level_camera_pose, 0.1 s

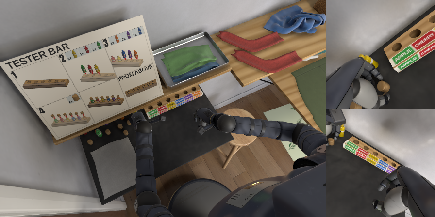R 169 972 382, -13 99 -6, -41 0 91, 10, tips 15 29 124, 15 65 125, 6 43 74, -10 40 66, -21 39 59. L -121 1065 414, 0 100 0, 44 0 -90, 20, tips 15 -22 124, 15 -72 126, 6 -43 74, -10 -40 66, -22 -39 59. Base. Camera 1085, 0 90 43, 100 0 0
R542743346487599494459500591010t500500500i500500500m500500500r500500500l500500500 L470766354500600500544500410020t500500500i500500500m500500500r500500500l500500500 B500500500

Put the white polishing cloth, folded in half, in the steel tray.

R542743346487599494459500591011t500499500l500500499 L470763354500600500544500410020
